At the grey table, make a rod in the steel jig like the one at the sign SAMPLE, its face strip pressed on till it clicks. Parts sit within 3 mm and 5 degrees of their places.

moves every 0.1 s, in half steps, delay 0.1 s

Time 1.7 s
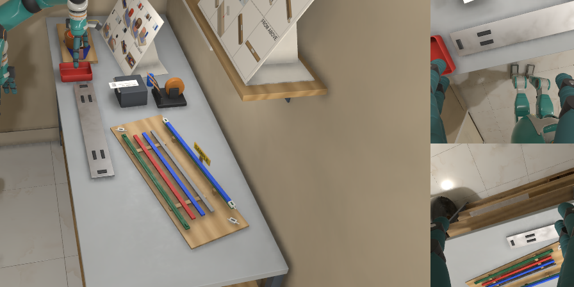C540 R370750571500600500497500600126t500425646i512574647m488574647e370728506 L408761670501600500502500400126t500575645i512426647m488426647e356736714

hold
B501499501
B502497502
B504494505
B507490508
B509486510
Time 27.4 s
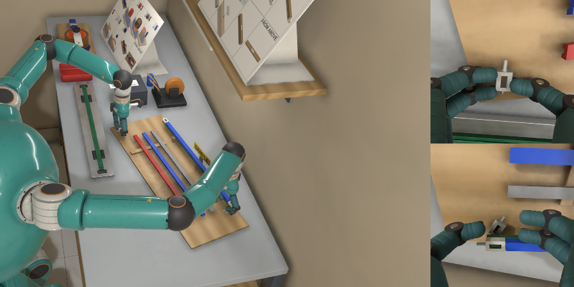C540 R546813549501600501440499580036t500473629i512526630m488525631e507758484 L451823641500600500535500406013t500517629i512487630m488487630e380755664

R500488500
hold
hold
hold
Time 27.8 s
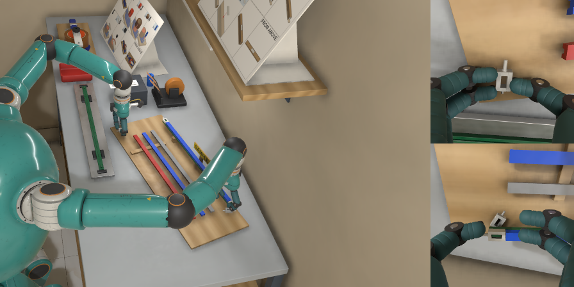C540 R546810548501600501440500580036t500473629i512526630m488525631e507756485 L451823641500600500535500406013t500517629i512487630m488487630e380755664

R502500502500508500500t500495500i500505500m500505500e499492504
R504500503500520500500
R506500503500538500500
R508502501500556500500
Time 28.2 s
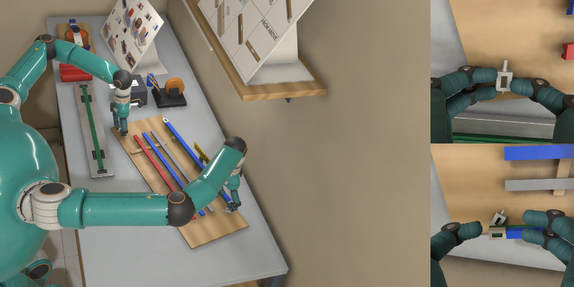C540 R547810549501600501449499586043t500469629i512530631m488529631e507755485 L451823641500600500535500406013t500517629i512487630m488487630e380755664

R512502504500572498500
R513502506498584498500
R515502508498590500500e497496520
R515500508500588500500e499492522
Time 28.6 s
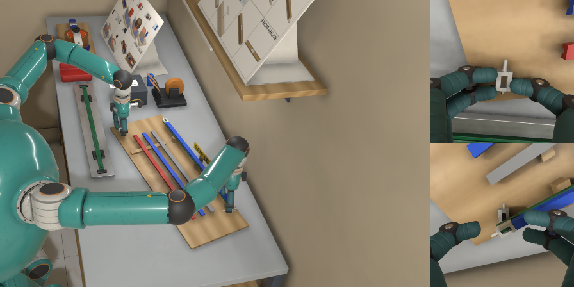C540 R549810550501600500503500600046t500468629i512531631m488530631e507756488 L451823641500600500535500406013t500517629i512487630m488487630e380755664

R511500506500578500500
R510502503500566500500
R508502501498546498500
R504500501498528498500
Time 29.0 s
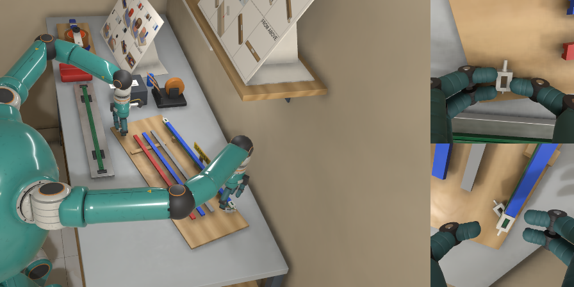C540 R552810551501600499556500583046t500468629i512531631m488530631e507756492 L451823641500600500535500406013t500517629i512487630m488487630e380755664

R502500502500512500500
hold
R500500500
hold
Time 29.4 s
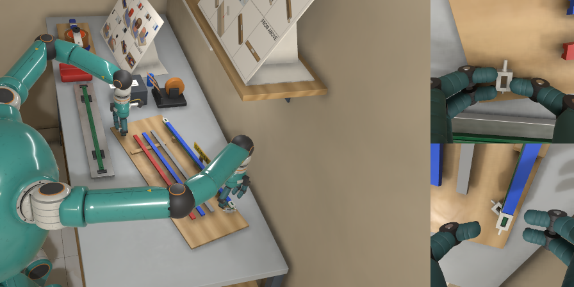C540 R552810551501600499561500579046t500468629i512531631m488530631e507756493 L451823641500600500535500406013t500517629i512487630m488487630e380755664

R500500500
R500506502
R502512502502500500500
R502520500
R500526500
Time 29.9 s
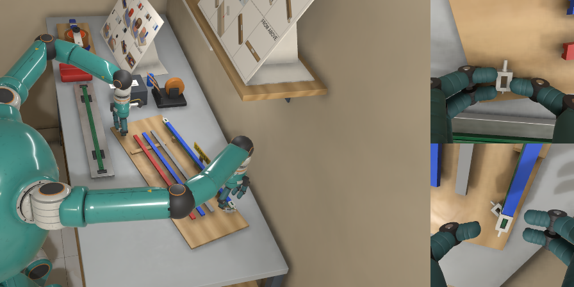C540 R552811552501600500561500579046t500468629i512531631m488530631e507756493 L451823641500600500535500406013t500517629i512487630m488487630e380755664

R500530500
R500532500
R498530498
R498524498
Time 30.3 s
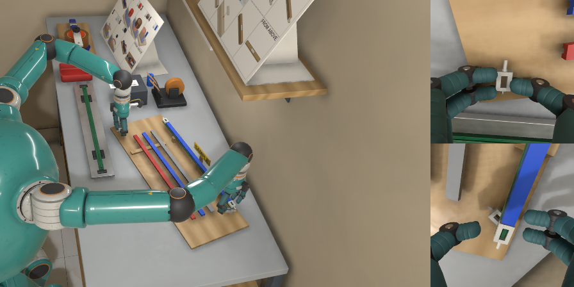C540 R553818551501600500561499579046t500468629i512531631m488530631e507760492 L451823641500600500535500406013t500517629i512487630m488487630e380755664

R499516496
R497510495
R496508497
hold
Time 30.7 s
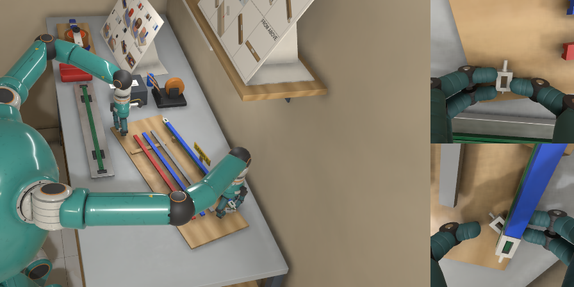C540 R552822551501600500561499579046t500468629i512531631m488530631e507761491 L451823641500600500535500406013t500517629i512487630m488487630e380755664

R500502500
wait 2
Rt500507500i500495500m500495500
Lt500496498i500502500
Ri500495500m500495500
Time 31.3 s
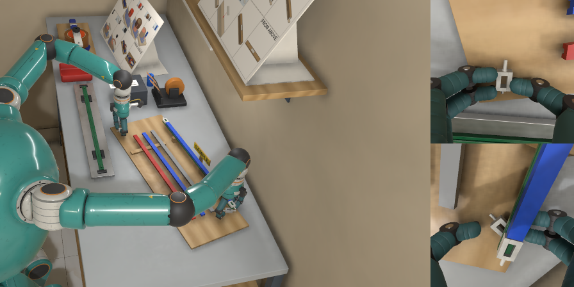C540 R552822551501600500561499579043t500469629i512530631m488529631e507762491 L451823641500600500535500406013t500517629i512487630m488487630e380755664

Rt500503500i500495500m500495500
Rt500502500i500495500m500495500
Rt500502500i500495500m500495500
Rt500502500i500495500m500495500
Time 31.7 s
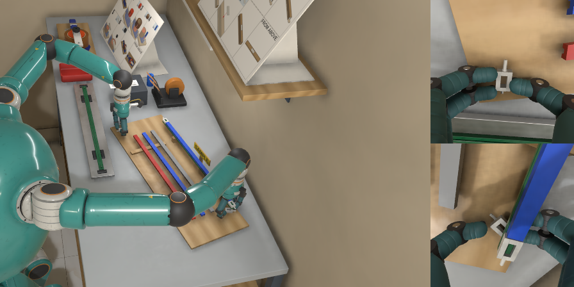C540 R552822551501600500561499579031t500475630i512524630m488523631e507762491 L451823641500600500535500406012t500516629i512487631m488487631e380755664

Rt500503500i500495500m500495500
Rt500503500i500495500m500495500
Rt500504500i500495500m500495500
Rt500504500i500495500m500495500
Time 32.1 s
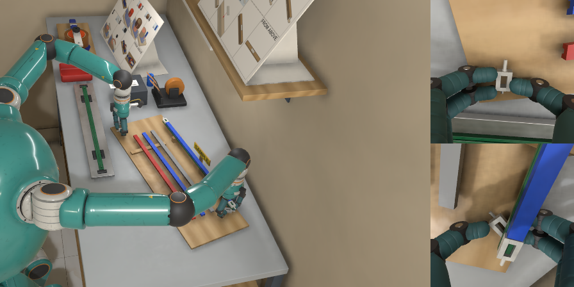C540 R552822551501600500561499579022t500478630i512518630m488517631e507762491 L451823641500600500535500406012t500516629i512487631m488487631e380755664

Rt500504500i500495500m500495500
Rt500504500i500495500m500495500
Rt500504500i500495500m500495500
Rt500500499i500499500m500495500
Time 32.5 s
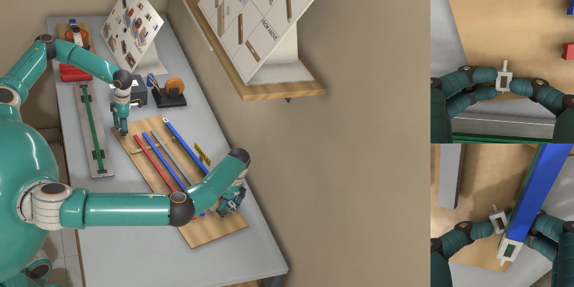C540 R552822551501600500561499579012t500483630i512512631m488511631e507762491 L451823641500600500535500406012t500516629i512487631m488487631e380755664

Rt500501498i500499499m500499499
Rt500503497i500498498m500499498
hold
Rt500505499i500497499m500497499
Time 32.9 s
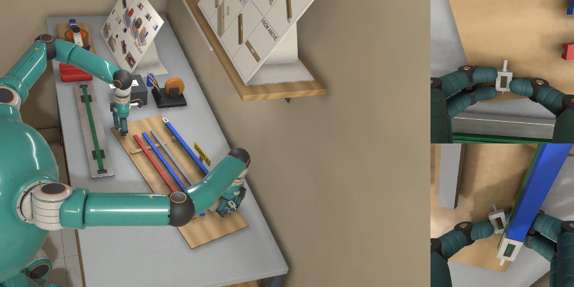C540 R552822551501600500561499579011t500483629i512511630m488510631e507762491 L451823641500600500535500406012t500516629i512487631m488487631e380755664

Rt500504499
hold
hold
R505498497 L500494500
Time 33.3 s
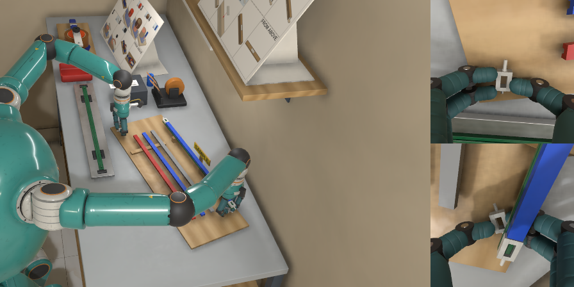C540 R552822551501600500561499579010t500484629i512511631m488510631e507762491 L451823641500600500535500406012t500516629i512487631m488487631e380755664

R509498493 L500488500
R517498482 L502478500
R523500471 L500470500
R528500462e499494482 L493470503500496500500
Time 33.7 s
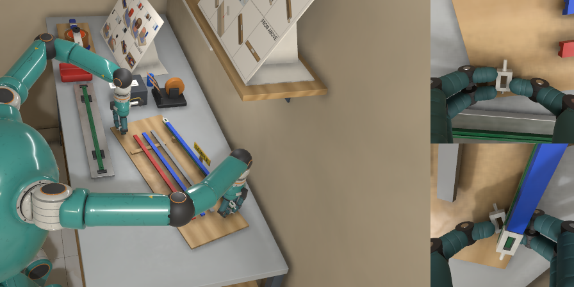C540 R554822549501600500561499579010t500484629i512511631m488510631e507762490 L451821641500600500535500406012t500516629i512487631m488487631e380754664

R527498456e501494480 L485478506500492500500
R523490457e501490480 L472486512500482500500
R516482462e501488480 L459492516500474500500
R506470473 L445498526500466500500
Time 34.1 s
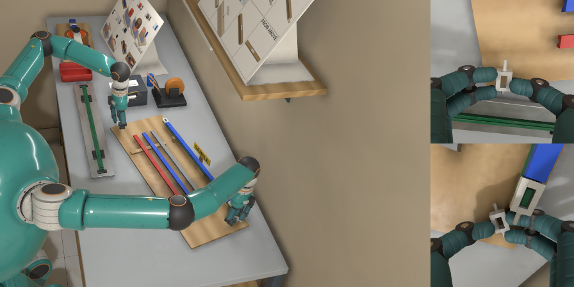C540 R559821540501600500561499579010t500483629i512511631m488510631e507760486 L448816643500600500541500409012t500516629i512487631m488487631e376751664

R494460485 L438502535500460502500
R479454495 L437500543500458502500
R463458502500502500500 L438500547500456500500
R443472518500508500500 L442500550500456500500t500497499i500503498
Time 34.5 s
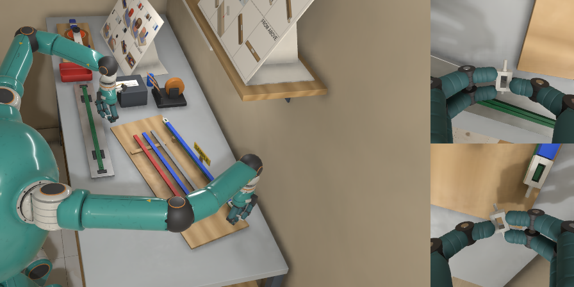C540 R558813536501600500561499579010t500483629i512511631m488510631e507756481 L435816650500600500566500424012t500516629i512487631m488487631e362750665

R422486533500514500500 L445500554500456502500
R402494544500520500500 L449500559500456500500
R389496550500524500500t500503499i500496498e499488496 L452500563500456500500
R383500553500526502500e499486508 L456500564502456500500
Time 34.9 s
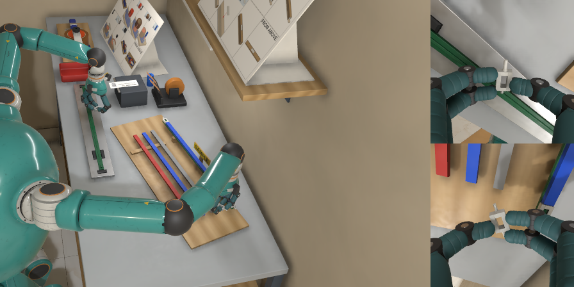C540 R542809542502600500568499573010t500484629i512511631m488510631e506754476 L423816662500600500587500450012t500517629i512487630m488487631e348747663

R385502553500526502500 L460500565502456502500
R385502553502524502500 L463500569500456500500
R383506551502524502500 L465502570500456500500
R383506551500526500500e501492545 L467500572502458500500
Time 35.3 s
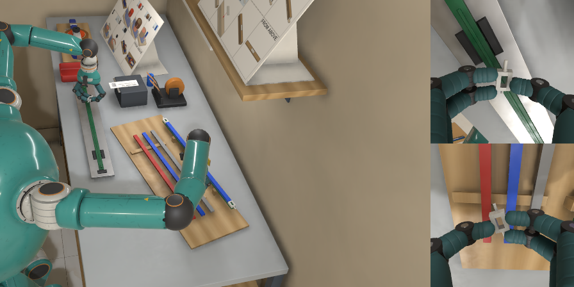C540 R513810555501600500582499557010t500483630i512511631m488509631e506752482 L413816678500600500599500485012t500517629i512487630m488487631e340746661

R383506553500526500500 L471500570502458500500
R383506553500526502500 L475500569500458500500
R383506553502526502500 L478500565500460500500
R383506553502526502500 L484500554502468500500
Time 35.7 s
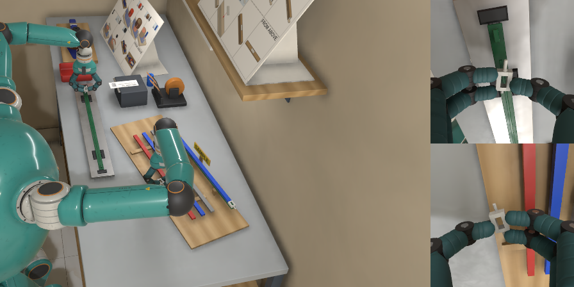C540 R491811564501600499590499543010t500483630i512511631m488509631e506751492 L408816691500600500599500513012t500517629i512487630m488487631e340746661

R383506551500524500500e480492592 L488502539502478500500
R381506551500524500500 L492506523502488500500
R383506551502526502500 L496508512500494500500
R396508547502524502500
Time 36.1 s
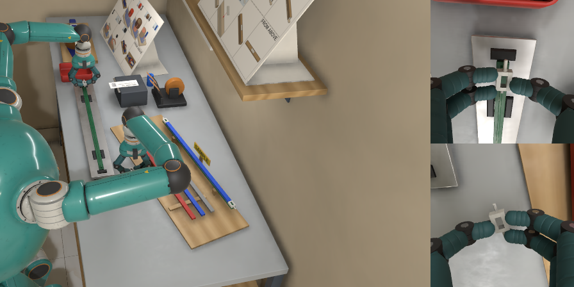C540 R465813576502600499597499526010t500483630i512511631m488509631e502750512 L405816701500600500595500531012t500517629i512487630m488487631e341747662

R409510541500520502500
R429510530500514500500 L500500500502500500500
R446508522502510500500
R465506515502508500500
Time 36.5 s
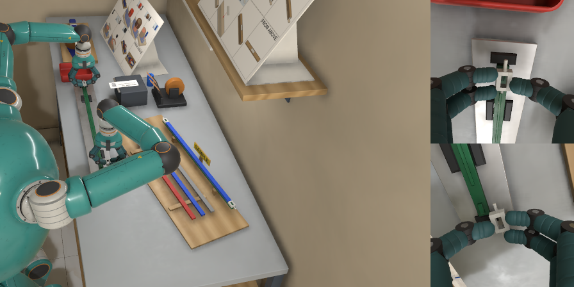C540 R446815584501600499599499511010t500483630i512511631m488509631e494751530 L405817701500600500595500532012t500517629i512487630m488487631e342747662

R481506507
R491502503
R498500502500500502500
hold
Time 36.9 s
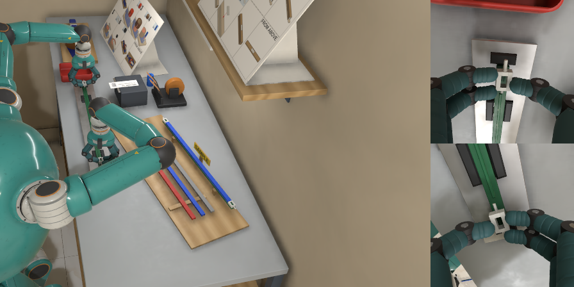C540 R441816587501600499600499508010t500483630i512511631m488509631e491752534 L405817701500600500595500532012t500517629i512487630m488487631e342747662

hold
R503502496 L500504498
R503506492 L498510498498498500500
R503506492500502500500 L499510496
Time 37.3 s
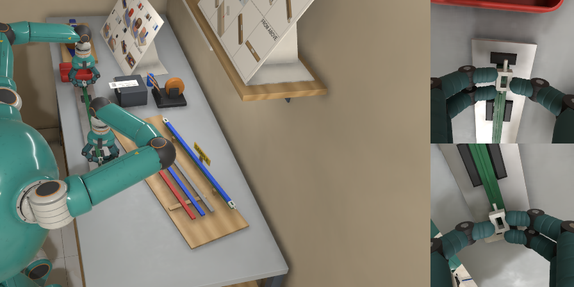C540 R441816586501600499600500508010t500483630i512511631m488509631e491752533 L405817701500600500595500532012t500517629i512487630m488487631e341747662

R503506492e503492494 L501508496
R503508496e503496496 L501506496
R500508498 L501506496i500502500e502494498
R498506498 L502504498e502492498
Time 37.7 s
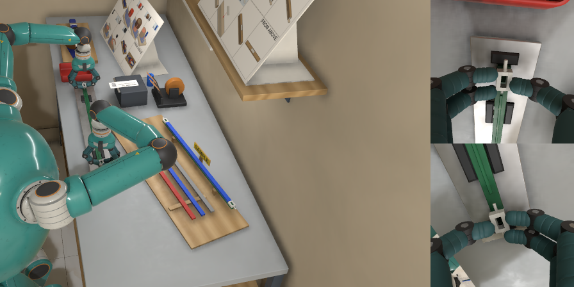C540 R441818585501600499600499507010t500483630i512511631m488509631e492752532 L405819700500600500594500533012t500517629i512487630m488487631e341748662

R500506498 L502504498e500498500
R500508498 L498508498
R500506498 L500508500
R499506496 L500508502
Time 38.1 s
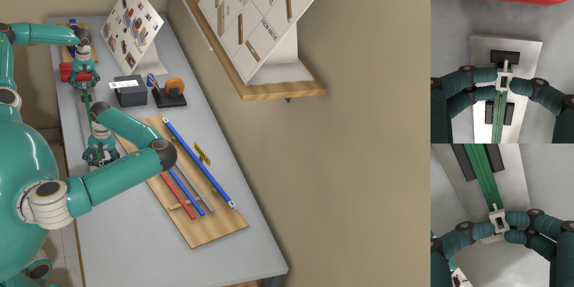C540 R441819585501600499600500507010t500483630i512511631m488509631e492752532 L405820700500600500594500533012t500516629i512487631m488487631e342747662

R501506496
R500506498
R500506500
R500506500 Li500503499m500504499
